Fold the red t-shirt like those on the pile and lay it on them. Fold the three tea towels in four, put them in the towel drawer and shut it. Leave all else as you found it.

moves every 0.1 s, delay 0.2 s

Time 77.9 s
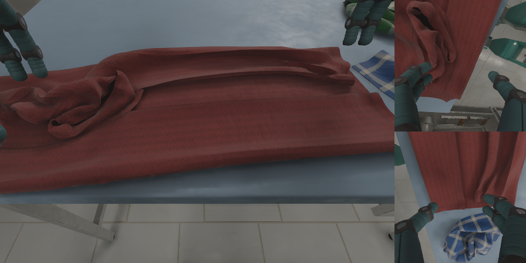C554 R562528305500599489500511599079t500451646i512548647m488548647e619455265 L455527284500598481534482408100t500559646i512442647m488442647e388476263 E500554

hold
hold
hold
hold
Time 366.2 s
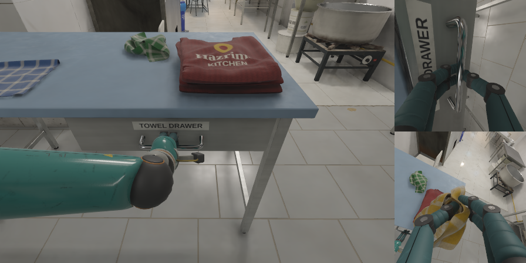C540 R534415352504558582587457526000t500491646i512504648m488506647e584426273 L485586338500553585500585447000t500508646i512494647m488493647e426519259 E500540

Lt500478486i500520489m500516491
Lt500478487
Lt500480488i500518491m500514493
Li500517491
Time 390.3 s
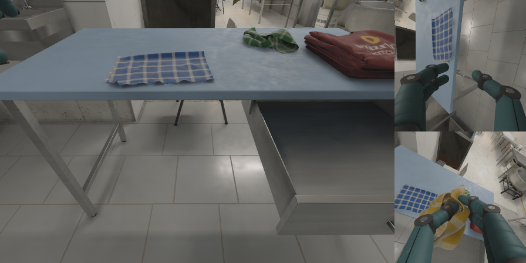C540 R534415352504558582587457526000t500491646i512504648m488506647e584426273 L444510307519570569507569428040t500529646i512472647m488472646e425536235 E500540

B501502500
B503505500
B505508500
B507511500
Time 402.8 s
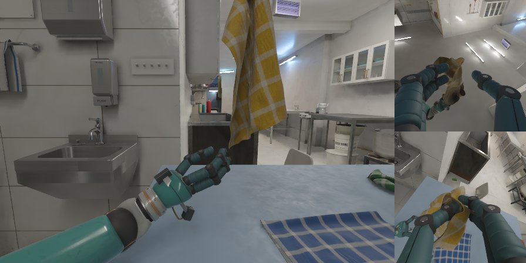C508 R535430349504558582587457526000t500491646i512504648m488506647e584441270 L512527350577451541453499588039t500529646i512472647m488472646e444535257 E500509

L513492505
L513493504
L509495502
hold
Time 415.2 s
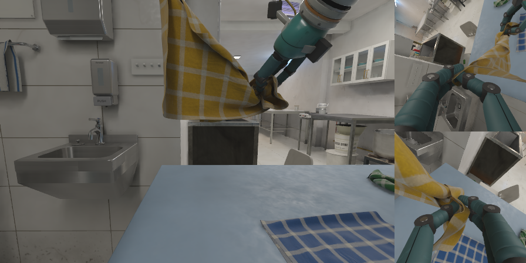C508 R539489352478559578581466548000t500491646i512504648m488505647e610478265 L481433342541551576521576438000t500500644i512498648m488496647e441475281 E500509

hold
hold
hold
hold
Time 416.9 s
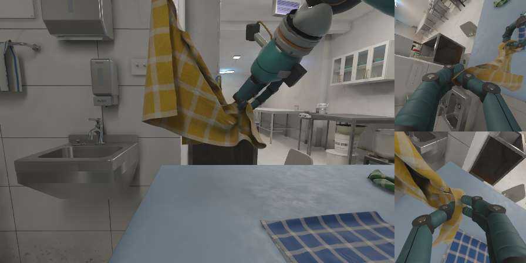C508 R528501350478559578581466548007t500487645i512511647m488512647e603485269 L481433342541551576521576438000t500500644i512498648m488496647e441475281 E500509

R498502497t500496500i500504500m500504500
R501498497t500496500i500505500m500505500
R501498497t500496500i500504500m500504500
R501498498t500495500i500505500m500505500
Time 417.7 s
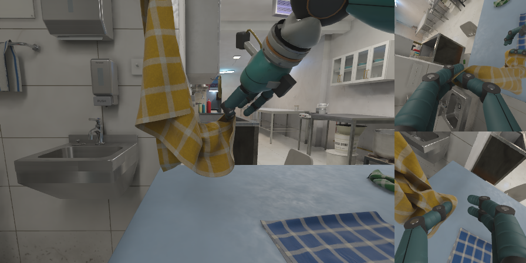C508 R525503348478559578581466548028t500477645i512522647m488522647e603486269 L481433342541551576521576438000t500500644i512498648m488496647e441475281 E500509

R501497497i500504500m500504500
R505493491
R509488484
R511486481
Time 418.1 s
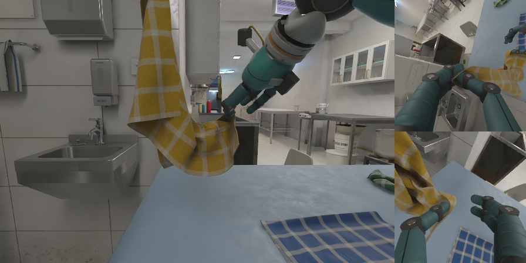C508 R525502346478559578581466548038t500472645i512527647m488527647e604486269 L481433342541551576521576438000t500500644i512498648m488496647e441475281 E500509

R511486481
R511486482e514488492
R511486482e514487491
R511486482
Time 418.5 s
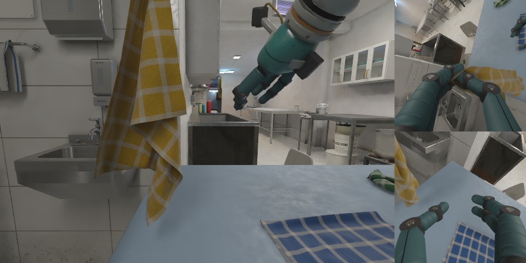C508 R529496339478559578581466548040t500471645i512528647m488528647e609483266 L481433342541551576521576438000t500500644i512498648m488496647e441475281 E500509

R510486483
R506493489
hold
hold
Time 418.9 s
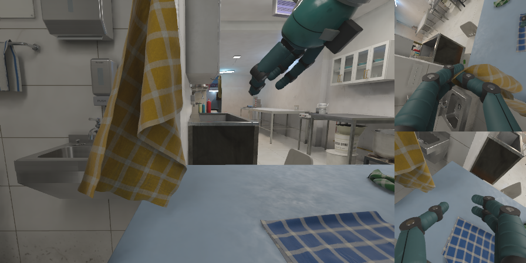C508 R534490331478558578581466548040t500471645i512528647m488528647e615478262 L481432342541551576521576438000t500500644i512498648m488496647e441474281 E500509

hold
hold
hold
hold
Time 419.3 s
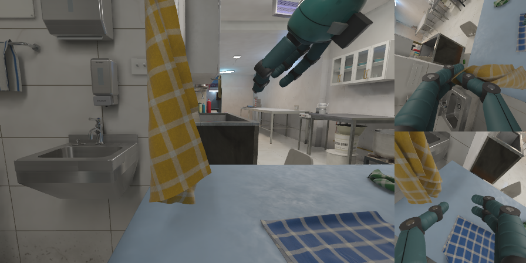C508 R535490330478559578581466548040t500471645i512528647m488528647e615478261 L481433342541551576521576438000t500500644i512498648m488496647e441475281 E500509

R500500500
hold
hold
hold
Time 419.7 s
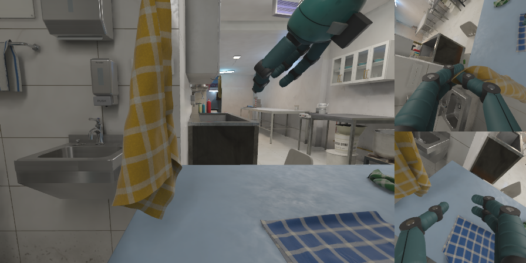C508 R535490330478559578581466548040t500471645i512528647m488528647e615478261 L481433342541551576521576438000t500500644i512498648m488496647e441475281 E500509

hold
hold
hold
hold
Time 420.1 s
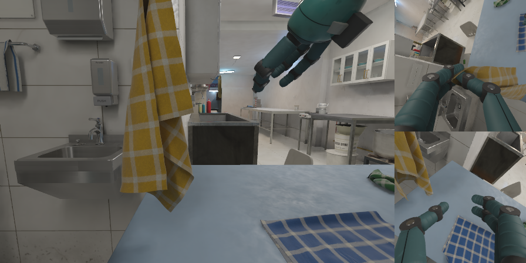C508 R535490330478559578581466548040t500471645i512528647m488528647e615478261 L481433342541551576521576438000t500500644i512498648m488496647e441475281 E500509

hold
hold
hold
hold
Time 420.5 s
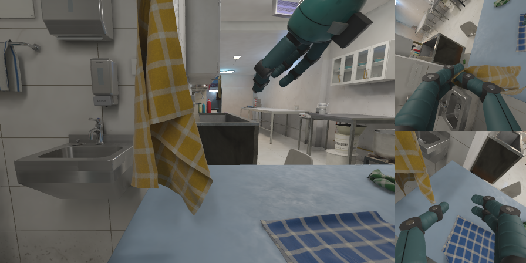C508 R535490330478559578581466548040t500471645i512528647m488528647e615478261 L481433342541551576521576438000t500500644i512498648m488496647e441475281 E500509

hold
hold
hold
hold
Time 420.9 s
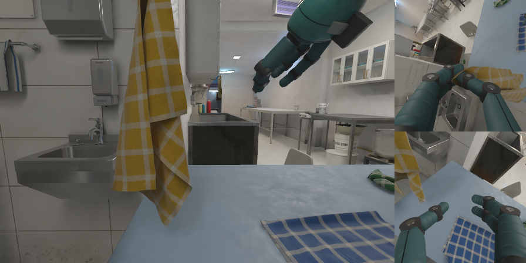C508 R535490330478559578581466548040t500471645i512528647m488528647e615478261 L481433342541551576521576438000t500500644i512498648m488496647e441475281 E500509

hold
hold
hold
hold
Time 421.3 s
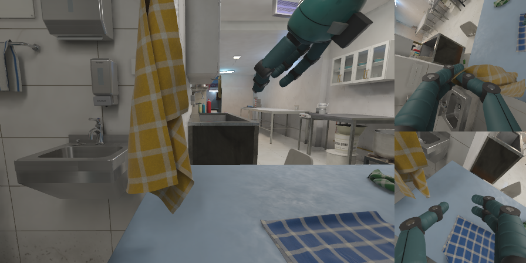C508 R535490330478559578581466548040t500471645i512528647m488528647e615478261 L481433342541551576521576438000t500500644i512498648m488496647e441475281 E500509

hold
hold
hold
hold
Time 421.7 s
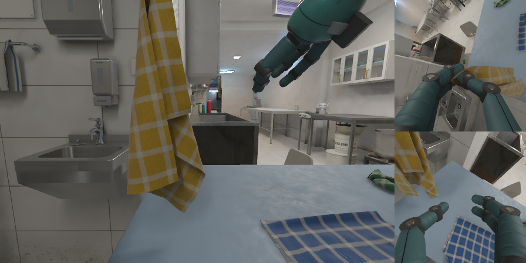C508 R535490330478559578581466548040t500471645i512528647m488528647e615478261 L481433342541551576521576438000t500500644i512498648m488496647e441475281 E500509

hold
hold
hold
hold
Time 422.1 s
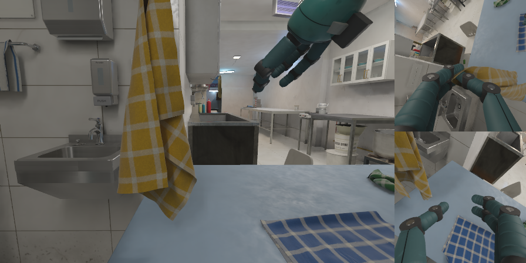C508 R535490330478559578581466548040t500471645i512528647m488528647e615478261 L481433342541551576521576438000t500500644i512498648m488496647e441475281 E500509

hold
hold
hold
hold
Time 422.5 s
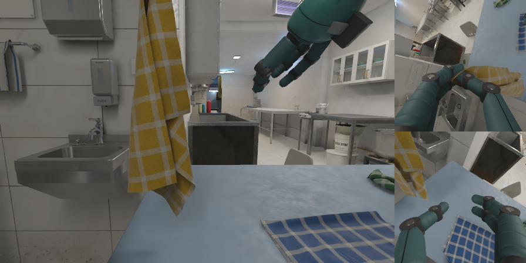C508 R535490330478559578581466548040t500471645i512528647m488528647e615478261 L481433342541551576521576438000t500500644i512498648m488496647e441475281 E500509

hold
hold
hold
hold
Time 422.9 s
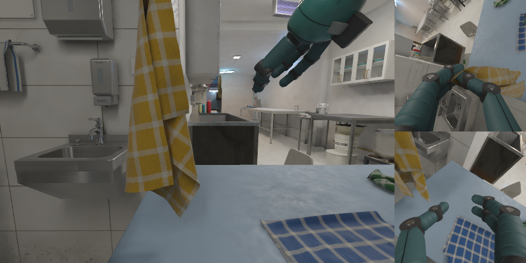C508 R535490330478559578581466548040t500471645i512528647m488528647e615478261 L481433342541551576521576438000t500500644i512498648m488496647e441475281 E500509

hold
hold
hold
hold
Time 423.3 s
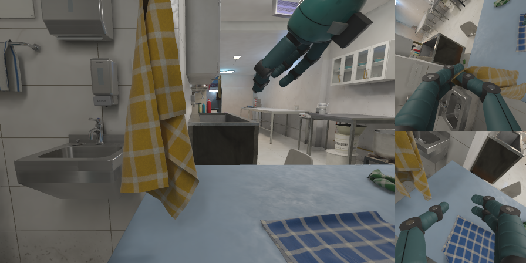C508 R535490330478559578581466548040t500471645i512528647m488528647e615478261 L481433342541551576521576438000t500500644i512498648m488496647e441475281 E500509

hold
hold
hold
hold
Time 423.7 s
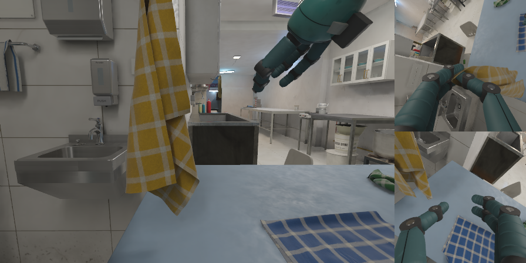C508 R535490330478559578581466548040t500471645i512528647m488528647e615478261 L481433342541551576521576438000t500500644i512498648m488496647e441475281 E500509

hold
hold
hold
hold
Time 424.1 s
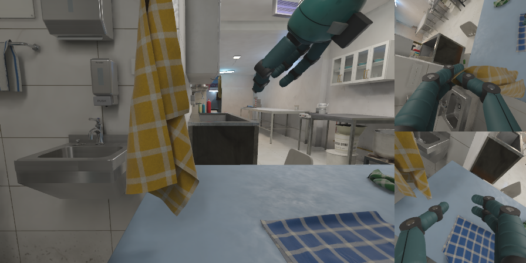C508 R535490330478559578581466548040t500471645i512528647m488528647e615478261 L481433342541551576521576438000t500500644i512498648m488496647e441475281 E500509

hold
hold
hold
hold
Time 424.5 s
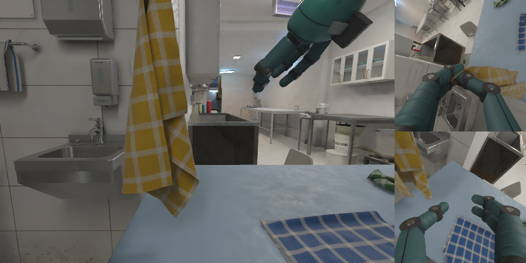C508 R535490330478559578581466548040t500471645i512528647m488528647e615478261 L481433342541551576521576438000t500500644i512498648m488496647e441475281 E500509

hold
hold
hold
hold
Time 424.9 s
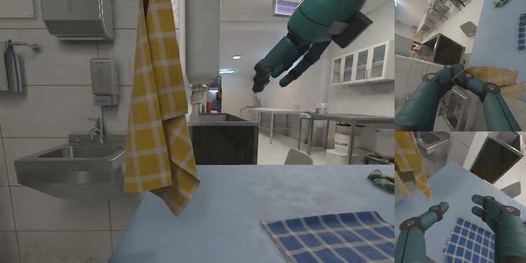C508 R535490330478559578581466548040t500471645i512528647m488528647e615478261 L481433342541551576521576438000t500500644i512498648m488496647e441475281 E500509

hold
hold
hold
hold
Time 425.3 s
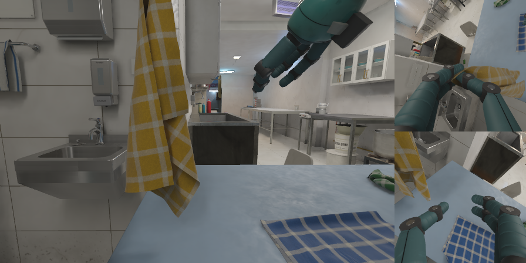C508 R535490330478559578581466548040t500471645i512528647m488528647e615478261 L481433342541551576521576438000t500500644i512498648m488496647e441475281 E500509

hold
hold
hold
hold
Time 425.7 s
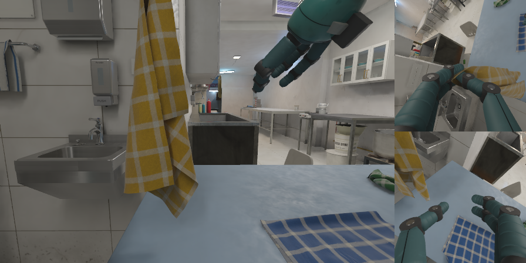C508 R535490330478559578581466548040t500471645i512528647m488528647e615478261 L481433342541551576521576438000t500500644i512498648m488496647e441475281 E500509

hold
hold
hold
hold
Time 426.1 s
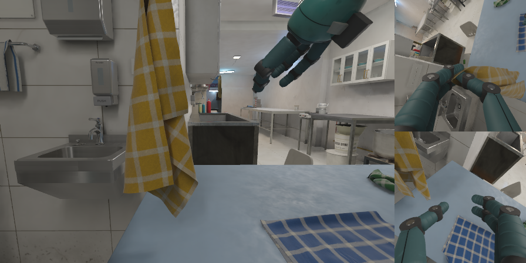C508 R535490330478559578581466548040t500471645i512528647m488528647e615478261 L481433342541551576521576438000t500500644i512498648m488496647e441475281 E500509

hold
hold
hold
hold
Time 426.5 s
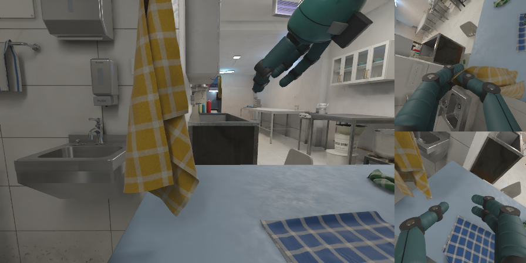C508 R535490330478559578581466548040t500471645i512528647m488528647e615478261 L481433342541551576521576438000t500500644i512498648m488496647e441475281 E500509

hold
R499502498501496503500 L500500499500504500500
R498504497502492507500 L499500498500507500500e491499499
R498505496502491509500 L499500497500508500500
R497505496502491509500 L499499497500509500500e489498499
R497506497502491508500 L500501498499509500500
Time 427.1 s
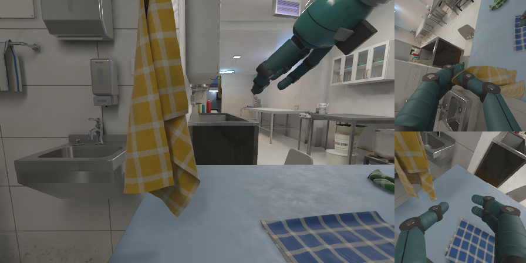C508 R534491329466555577579472555040t500471645i512528647m488528647e620481257 L481433341547550572516576437000t500500644i512498648m488495647e438475281 E500509

R497505497502491508500t500501500i500499500m500499500 L499501498499509500500e490498499
R497505496502491509500 L500500497500509500500
R497506496502490509500 L499500497500509499500e489498499
R498506497502490509500 L499500498500509499500
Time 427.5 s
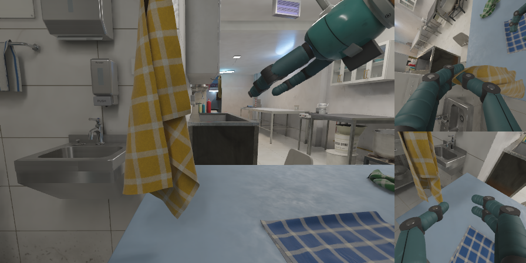C508 R532493327451548573574479563039t500471645i512528647m488528647e624485252 L481433340555551566508576435000t500500644i512499647m488495648e435474281 E500509

R497505497502491509500t500501500i500499500m500499500 L499500498500508500500e491497499
R497506497502491508500 L500500497500508500500
R497506496502491508500 L500500497500509500500e492496498
R497506496502491509500 L499500498500509500500
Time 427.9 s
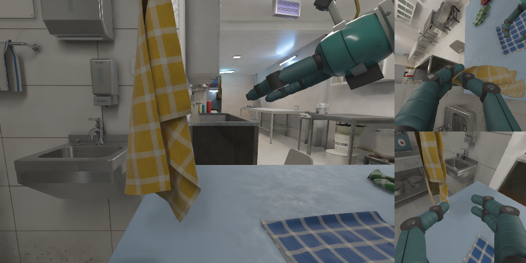C508 R530495326435538566567487573037t500472645i512527647m488527647e628489246 L481433339563551558499576435000t500500644i512499647m488495648e431473280 E500509

R496506496502491509500 L499500498499509500500e493495499
R496507497502490508500 L500501498499509500500
R497506498502491508500 L499500498500509500500
R497504498502491509500 L499498497501509500500
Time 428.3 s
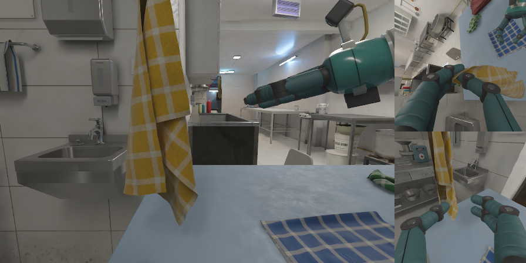C508 R528497324423527557558492581036t500473645i512526647m488526647e630491242 L481433337571551549491575435000t500500644i512499647m488495648e428471280 E500509

R497505497502491509500t500501500i500499500m500499500 L500500497500509500500
R497506497503491508500 L500500497500508500500
R497506497503491508500 L500500497500508500500e497494498
R496505497502491509500 L500500498500509500500
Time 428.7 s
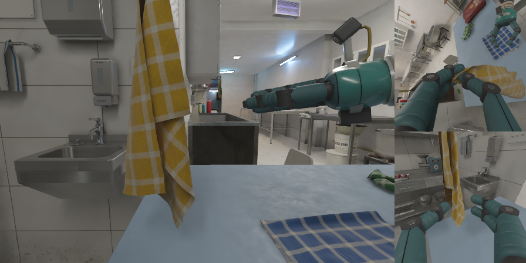C508 R527499323413515547547496588036t500473645i512526647m488526647e629501241 L481433336577551539482576437000t500500644i512499647m488494648e428470280 E500509

R496505497502491509500 L499500498500509500500e496492498
R497507497502491508500 L500501498499508500500
R496506498503491508500 L499499498500508500500
R496505497503491509500 L500499497500509500500
